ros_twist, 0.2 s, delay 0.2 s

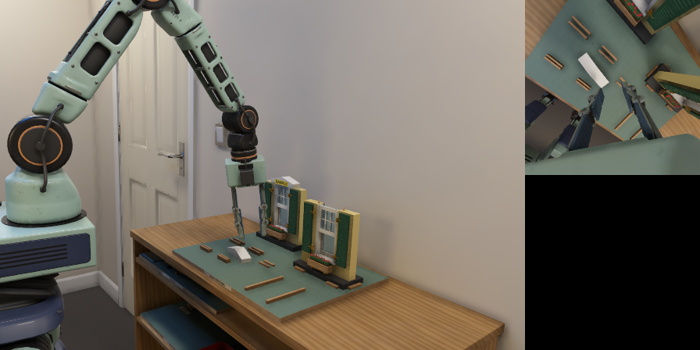R 503 -9 106, 15 -1 -99, 88 -46 13, 42. Base. Camera -89 -935 451, 55 82 -18, 83 -55 3

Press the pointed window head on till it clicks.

twist: {linear: {x: 0.000, y: 0.079, z: -0.037}, angular: {x: -0.04, y: 0.20, z: 0.51}}
gripper: {position: 0.042}
cmd_vel: {linear: {x: 0.000, y: 0.000}, angular: {z: 0.00}}
